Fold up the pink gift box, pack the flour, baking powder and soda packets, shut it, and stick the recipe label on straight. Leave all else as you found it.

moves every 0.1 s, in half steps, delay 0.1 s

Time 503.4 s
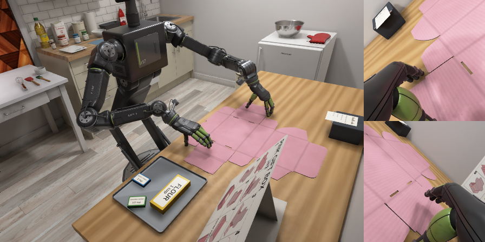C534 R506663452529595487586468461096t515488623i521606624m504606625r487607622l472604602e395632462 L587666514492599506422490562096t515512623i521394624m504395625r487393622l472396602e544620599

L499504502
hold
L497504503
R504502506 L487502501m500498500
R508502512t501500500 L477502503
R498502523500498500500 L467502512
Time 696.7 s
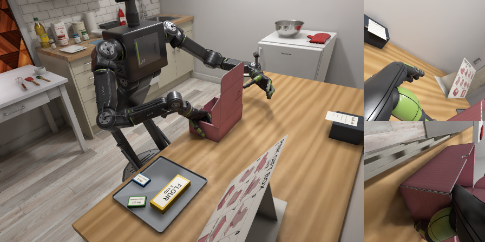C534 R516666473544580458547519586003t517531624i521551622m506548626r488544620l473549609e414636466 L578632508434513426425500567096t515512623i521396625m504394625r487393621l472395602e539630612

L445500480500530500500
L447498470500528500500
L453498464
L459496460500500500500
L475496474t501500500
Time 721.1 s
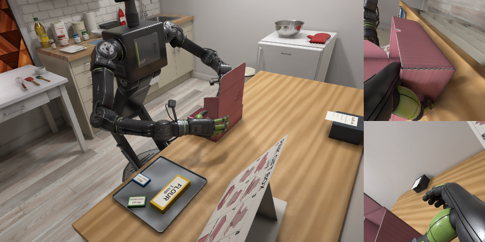C534 R525630451559514580581500441080t515498625i521593625m504593625r487594621l472593608e411631461 L549665515542582460568501574003t516468624i525450624m505449623r488450621l473450609e536630624

R495498496t500499500m500499500r500499500 L499526506t502474490i495511495m500504498r500502499
R469496476t500504500i500496500m500498500 L498512504t500492498i498503499m500501500r500501500
R446494454497500503500t500501500i500499500m500499500 L499500502500500500500t500501500i501499500m500499500r500499500l500499500
R440496447490500509500 L497494503t500504500i502497500m500497500r500497500l500496500
R445498452481500513500 L492486508t500505500i503492501m500493500r500493501l499492501
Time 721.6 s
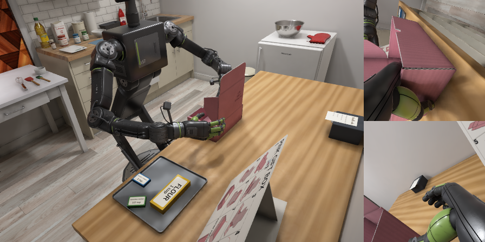C534 R520630446559516580581500441075t515502625i521591625m504592625r487594621l473592608e407630460 L549665515542582461568500574006t516470625i525449625m505449624r488449621l473450609e537630623

R454502456475500517500e470458474 L487470514t499515499i501478500m500481501r500479501l499478500
R462504462471500520500 L482454521t499524499i497466500m500470502r500468500l501475502
R466506463471500520500 L477432533t499518499i497477500l500474500
R467508461473500521500 L473414547499500502500t499509500i496486500m499484501l500485499
R467508461472502523500 L474408554501498507500i497497500m499494500r500495500l500490498
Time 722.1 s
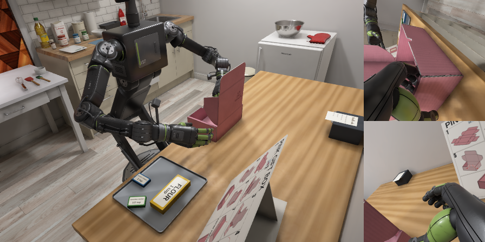C534 R508632433554542573581500441076t515501625i521593626m504592625r487594621l473592608e399620454 L545655519542582460568501574057t516491624i525418625m505420625r487419622l473422611e538627628

R468508464471502522500 L483416554502494514500i497498500l500495499
R468508464471500520500 L503444543505486528500t500499500r500499500
R468508464471500520500 L523472532507480543500
R469508462471502522500 L533490525507480549500
R468508464471502522500 L534494526507480549500
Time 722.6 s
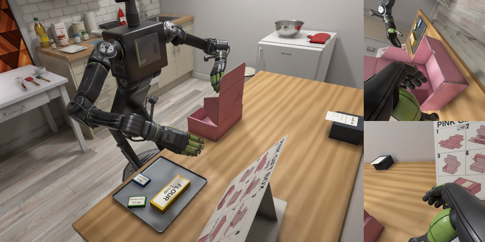C534 R498636422543569558580500440076t515501625i521593626m504592625r487594621l473592608e396612450 L543638531528590467559511580063t515492624i521415625m504415625r487414622l473412609e541617637

R468508464473500521500 L534496528507478549500
R466508463473500521500 L532496527507478549500
R468510464471500520500 L533498525508478547500
R469508467471500520500 L533498525508478547500
R467510466471500522500 L533498523508478547500
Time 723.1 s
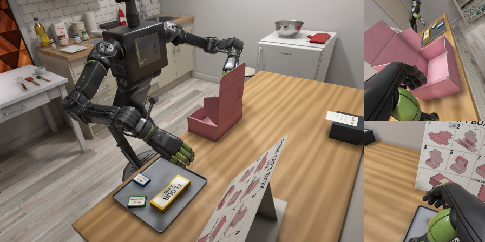C534 R489640410528589537580500439076t515501625i521593626m504592625r487594621l473592608e393606449 L551637538490596475533527590062t515492624i521415625m504415625r487414622l473412609e540616639

R468510464471502522500 L532500521508480547500
R470512465471502520500 L532504516508480547500
R470510465471500520500e497484497 L531508514508480547500
R468510464472500523500 L530510511508478547500
R471510467474500519500 L531512509508478547500
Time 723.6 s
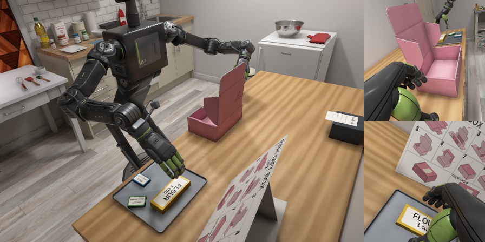C534 R480644399509599512579500439076t515501625i521593626m504592625r487594621l473592608e392603448 L559638543453585476502528596062t515492624i521415625m504415625r487414622l473412609e540617637

R481506483484500511500 L529512508508478547500
L528510510506480546500
L528512510506480546500
L528512510508478547500
L527512512508478547500
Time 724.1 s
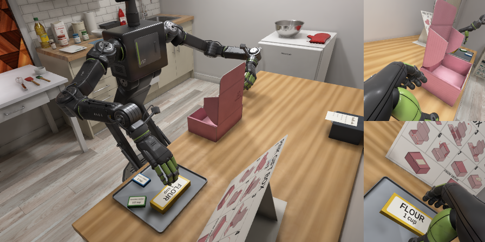C534 R475645394500600500579500439076t515501625i521593626m504592625r487594621l473592608e391601448 L566641545426559469472515595062t515492624i521415625m504415625r487414622l473412609e540620632

R499498502 L524512510507482543500
L513506506504490526500
hold
hold
hold
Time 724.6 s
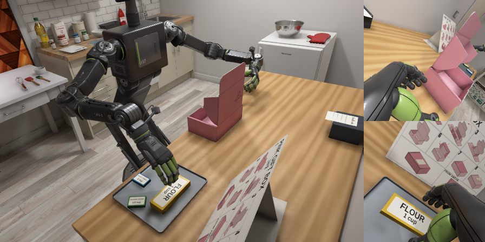C534 R476645394500600500579500439076t515501625i521593626m504592625r487594621l473592608e391602448 L571642546416537461458500591062t515492624i521415625m504415625r487414622l473412609e540622630

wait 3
R497498503
hold
hold
R500500500
R509520495500502500500
R517544490
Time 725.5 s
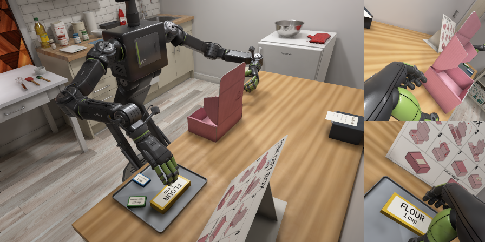C534 R475646394500600500579500439076t515501625i521593626m504592625r487594621l473592608e391602448 L571642546416537461458500591062t515492624i521415625m504415625r487414622l473412609e540622630

R523556488500502500500
R523554488 L499498502
R514546493
R503536499
R497530503
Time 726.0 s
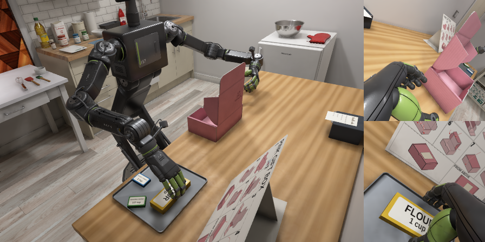C534 R481659391499600500578501438076t515501625i521593626m504592625r487594621l473592608e399607449 L571642546416537461458500591062t515492624i521415625m504415625r487414622l473412609e540622630

R497528503
R499518502500502500500
R500504500
hold
hold
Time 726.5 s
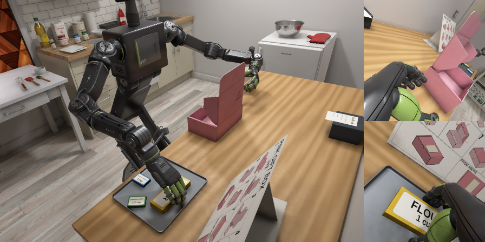C534 R480666391499600500578501437076t515501625i521593626m504592625r487594621l473592608e399610449 L571642546416537461458500591062t515492624i521415625m504415625r487414622l473412609e540622630

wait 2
Rt500504500i500496500m500495500r500494500l500494501
R499498502l500494501
Rt500504500i500496500m500495500r500494500
Rt500504500i500495500m500495500r500495500l499501499
Rt500504500m500495500r500495500l499503498
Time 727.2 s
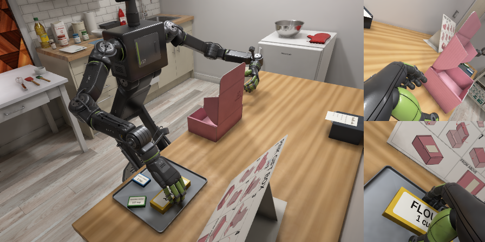C534 R480665391499600500578501437068t515505624i521588625m504587625r487587621l474583611e399610449 L571642546416537461458500591062t515492624i521415625m504415625r487414622l473412609e540622630

Rt500504500i500495500m500495500r500495500l499506498
Rt500504500i500495500m500495500r500495500l499508498
Rt500504500i500495500m500495500r500495500
Rt500504500i500495500m500495500r500495500
Rt499500500i500495500m500501500r500500501
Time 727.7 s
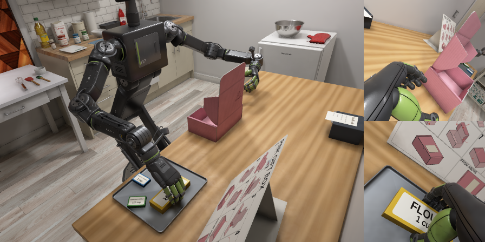C534 R480665391499600500578501437056t515510625i521581626m504580625r487580621l472590609e399610449 L571642546416537461458500591062t515492624i521415625m504415625r487414622l473412609e540622630

Ri500495500m500501500r500501500
Rt500509499m500497499r500499500
Rt501521498i500492499m500494499r500497499l500499500
Rt502529496i499488498m500492499r500496499
Rl500499500
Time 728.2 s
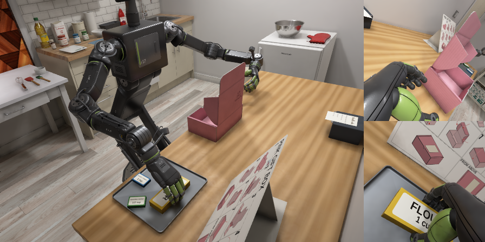C534 R480665391499600500578501437053t515511624i521579626m504579625r487579622l472590609e399610449 L571642546416537461458500591062t515492624i521415625m504415625r487414622l473412609e540622630

Rt502527495i499485497m500491498l500498501
hold
hold
R499482502t501526495l500501500
R499464502
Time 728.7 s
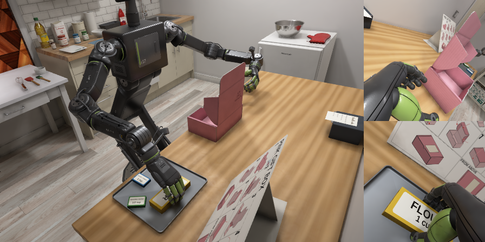C534 R480665391499600500578501437052t516512624i520579625m504579625r487579621l472588610e399610449 L571642546416537461458500591062t515492624i521415625m504415625r487414622l473412609e540622630

R497432501
R498412504
R497434501
hold
R499496502t499526495i500485498
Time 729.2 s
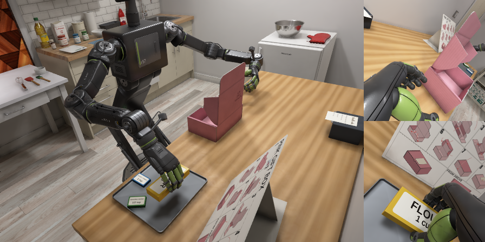C534 R480650391499600500578500437052t516512624i520579625m504579625r487579621l472588610e398605448 L571642546416537461458500591062t515492624i521415625m504415625r487414622l473412609e540622630

hold
R503494508
R517480540
R532464575e495492498
R535458594e495486496
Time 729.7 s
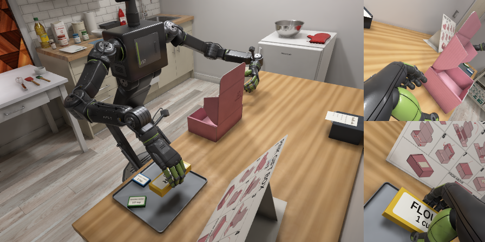C534 R483648397500600500578500437052t515512624i521579625m504579625r487579621l472588610e397605448 L571642546416537461458500591062t515492624i521415625m504415625r487414622l473412609e540622630

R534460598
R525468603
R515478605
R505486607
R501492607
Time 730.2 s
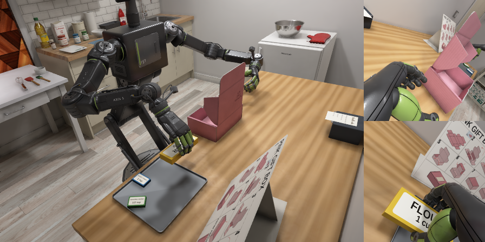C534 R490640424500600500578500437052t515512624i521579625m504579625r487579621l472588610e396603448 L571642546416537461458500591062t515492624i521415625m504415625r487414622l473412609e540622630

R498494608
R496494609
R496494609
R498494608
R500494609
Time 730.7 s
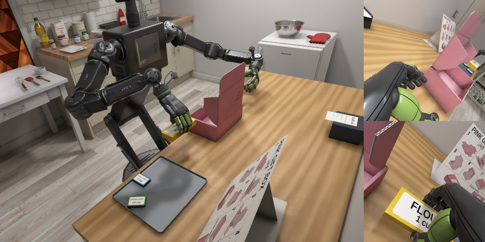C534 R490639453500600500578500437052t515512624i521579625m504579625r487579621l472588610e397606448 L571642546416537461458500591062t515492624i521415625m504415625r487414622l473412609e540622630

R501494607e557516503
R512494606500502500500e577518508 Le504494502
R527494602
R549496593
R567496582
